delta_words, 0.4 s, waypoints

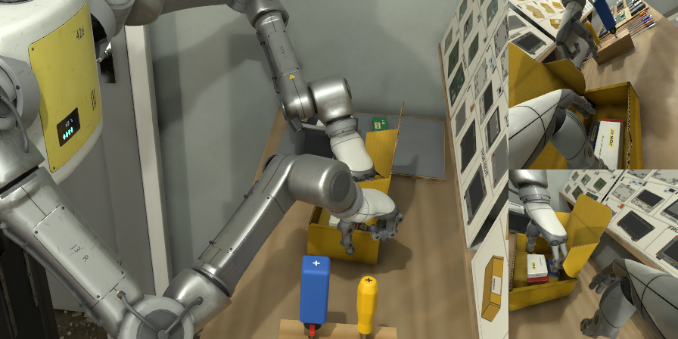R 196 758 972, 4 99 16, 89 -11 45, 55, tips 13 16 134, 25 86 135, 6 87 135, -11 44 71. L 192 812 1163, 5 100 3, -41 0 91, 91, tips 10 4 134, 25 -104 135, 6 -103 135, -11 -44 68. Base. Camera 880, 0 53 85, 100 1 0

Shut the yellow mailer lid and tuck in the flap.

R left 2 up 1 tipaway 0 open 1t500499500i501500500m500500500r500500500 L left 17 up 90 away 1 tipnear 2 ccw 25 tipright 1 close 4t500497500i500501500m500500500r500500503 B500500500
